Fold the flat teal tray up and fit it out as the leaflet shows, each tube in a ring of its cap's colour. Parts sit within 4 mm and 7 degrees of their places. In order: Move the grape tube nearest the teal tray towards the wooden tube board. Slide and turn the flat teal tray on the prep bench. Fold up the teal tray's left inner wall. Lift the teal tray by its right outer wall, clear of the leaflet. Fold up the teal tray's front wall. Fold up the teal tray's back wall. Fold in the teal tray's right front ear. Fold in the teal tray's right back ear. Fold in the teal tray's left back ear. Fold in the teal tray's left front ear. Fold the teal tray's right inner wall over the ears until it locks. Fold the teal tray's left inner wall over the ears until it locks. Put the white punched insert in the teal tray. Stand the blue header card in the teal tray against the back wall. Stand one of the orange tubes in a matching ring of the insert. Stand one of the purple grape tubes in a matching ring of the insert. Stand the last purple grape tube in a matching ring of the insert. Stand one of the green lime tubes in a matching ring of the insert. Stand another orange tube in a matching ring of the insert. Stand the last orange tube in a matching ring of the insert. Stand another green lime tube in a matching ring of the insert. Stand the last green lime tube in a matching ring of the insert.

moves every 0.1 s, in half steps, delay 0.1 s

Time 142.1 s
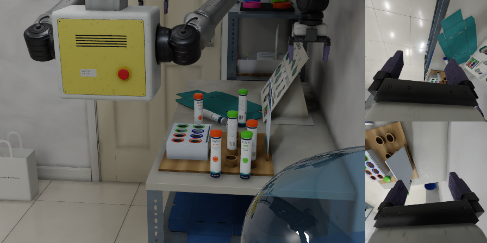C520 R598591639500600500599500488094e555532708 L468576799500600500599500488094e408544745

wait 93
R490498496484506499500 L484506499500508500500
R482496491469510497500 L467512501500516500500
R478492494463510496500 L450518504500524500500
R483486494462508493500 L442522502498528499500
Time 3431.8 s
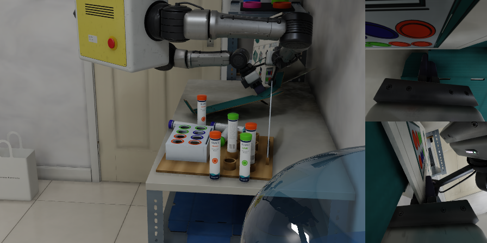C520 R592620764491530595401487495003e589569647 L583654751555583487495488401000e478617776

hold
L502506452
hold
hold
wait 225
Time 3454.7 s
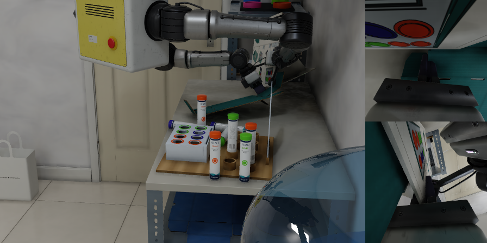C520 R592620764491530595401487495003e589570647 L583654750555583487495488401000e478617776

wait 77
L503504453
hold
hold
hold
L502504452
hold
R494510529
hold
hold
hold
hold
hold
hold
hold
hold
hold
hold
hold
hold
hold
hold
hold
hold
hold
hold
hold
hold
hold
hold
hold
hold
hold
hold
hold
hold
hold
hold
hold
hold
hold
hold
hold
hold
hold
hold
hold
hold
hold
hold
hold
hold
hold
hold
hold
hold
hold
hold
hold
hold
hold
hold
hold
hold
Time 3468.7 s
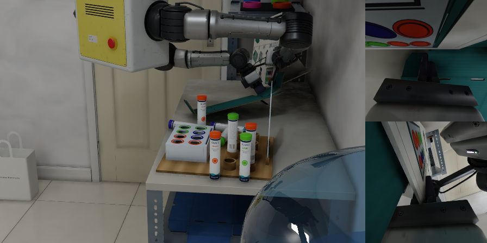C520 R592620764491530595401486495003e589569647 L583654750555583487495488401000e478617776

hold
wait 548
R494508529 L503504453
hold
hold
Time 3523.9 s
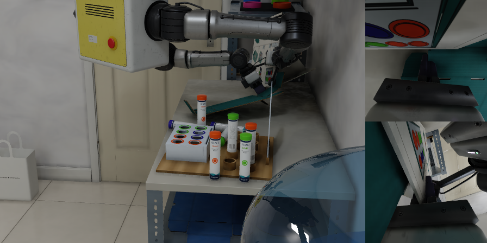C520 R592620764491530595401486495003e589569648 L583654750555583487495488401000e478617775

hold
hold
L502504452
hold
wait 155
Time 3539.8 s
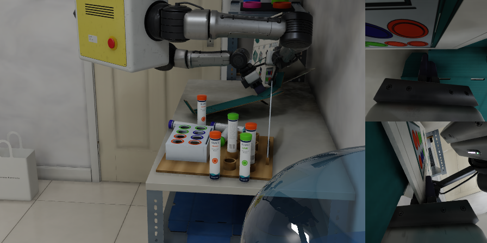C520 R592620764491530595401486495004e589569648 L583654750555583487495488401000e478617775

hold
hold
hold
hold
hold
hold
hold
hold
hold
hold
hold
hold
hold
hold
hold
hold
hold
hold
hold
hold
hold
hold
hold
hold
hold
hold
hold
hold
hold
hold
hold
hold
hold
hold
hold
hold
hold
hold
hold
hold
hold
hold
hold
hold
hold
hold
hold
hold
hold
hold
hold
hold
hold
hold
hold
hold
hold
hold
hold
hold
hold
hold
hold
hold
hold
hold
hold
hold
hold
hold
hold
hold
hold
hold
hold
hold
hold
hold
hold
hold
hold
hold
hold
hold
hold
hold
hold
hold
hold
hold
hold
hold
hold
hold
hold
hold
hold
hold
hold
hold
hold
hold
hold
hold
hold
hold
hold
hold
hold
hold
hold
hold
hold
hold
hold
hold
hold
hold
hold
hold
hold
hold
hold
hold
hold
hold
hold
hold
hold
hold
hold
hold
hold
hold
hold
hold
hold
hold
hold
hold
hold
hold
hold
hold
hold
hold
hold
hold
R493508531
hold
L502504452
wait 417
